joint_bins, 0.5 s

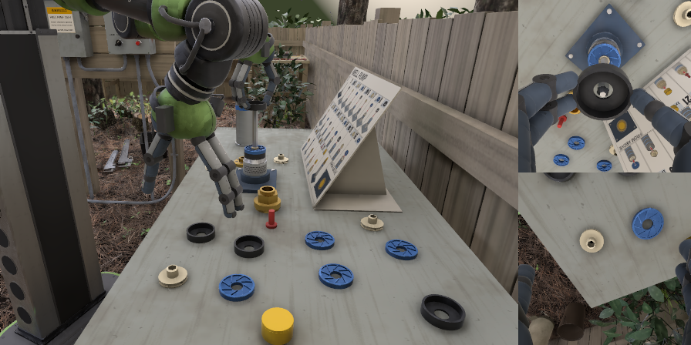R joints 0 39 37 0 -116 0, 600 -221 145, 0 0 -100, 100 0 0, 126, tips 0 -75 146, 12 74 147, -12 74 147. L joints -16 7 97 -38 -92 -109, 524 165 209, -1 0 -100, 50 87 -1, 46, tips 0 32 145, 12 -31 147, -12 -32 146. Torso joints 816. Base. Camera 887 -604 365, -39 84 -37, 91 42 1

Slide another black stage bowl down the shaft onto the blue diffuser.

128 128 128 128 128 128 255 128 128 128 128 128 128 128 128 128 128 130 76 125 167 160 63 128 128 128 128 128 128 128 128 128 128 128 128 128
